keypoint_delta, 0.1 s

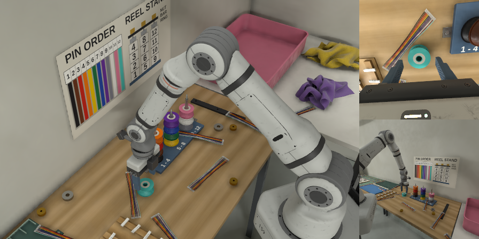R -99 1056 902, 0 100 0, 54 0 84, 70. Base. Camera 1896, 1 66 75, 100 -1 0

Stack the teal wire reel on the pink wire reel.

R500501500 B500500500
